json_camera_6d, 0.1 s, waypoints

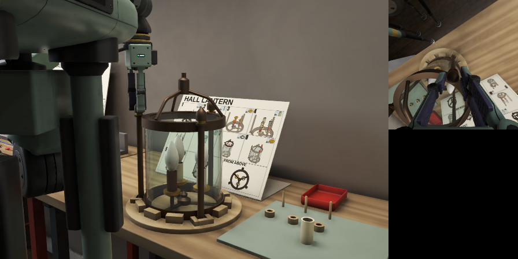R -141 -65 904, 0 98 17, -33 -16 93, 31. Base. Camera 367, 0 -98 -18
{"arm": {"position": [-0.141, -0.065, 0.904], "rotation": [-0.943, 0.058, -0.327, -0.332, -0.164, 0.929], "gripper": 0.031}, "base": [0.000, 0.000, 0.000]}

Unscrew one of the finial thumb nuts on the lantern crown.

{"arm": {"position": [-0.141, -0.065, 0.903], "rotation": [-0.938, 0.063, -0.340, -0.346, -0.168, 0.923], "gripper": 0.019}, "base": [0.000, 0.000, 0.000]}
